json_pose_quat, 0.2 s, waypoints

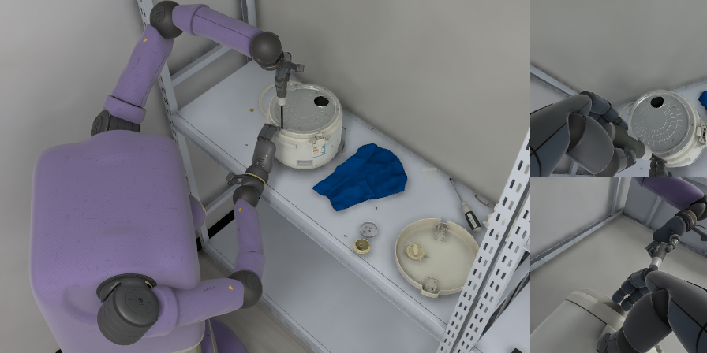R 469 287 143, 60 73 -33, 21 26 94, 45, tips 17 9 106, 26 70 107, 7 70 107. L 501 287 353, -6 -4 -100, -41 -91 6, 21, tips 17 -20 105, 26 -57 106, 7 -57 106. Camera 282 -862 1445, 8 61 -79, 98 -20 -6
{"right": {"position": [0.469, 0.287, 0.143], "rotation": [0.198, 0.274, 0.769, 0.542], "gripper": 0.045, "thumb": [0.017, 0.009, 0.106], "index": [0.026, 0.070, 0.107], "middle": [0.007, 0.070, 0.107]}, "left": {"position": [0.501, 0.287, 0.353], "rotation": [0.025, 0.976, -0.213, -0.023], "gripper": 0.021, "thumb": [0.017, -0.020, 0.105], "index": [0.026, -0.057, 0.106], "middle": [0.007, -0.057, 0.106]}}

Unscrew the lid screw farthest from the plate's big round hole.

{"right": {"position": [0.469, 0.288, 0.143], "index": [0.026, 0.071, 0.106], "middle": [0.007, 0.068, 0.107]}, "left": {"position": [0.505, 0.285, 0.355], "rotation": [0.025, 0.912, -0.409, -0.029], "gripper": 0.006, "thumb": [0.021, -0.056, 0.089], "index": [0.026, -0.034, 0.095], "middle": [0.007, -0.044, 0.101]}}
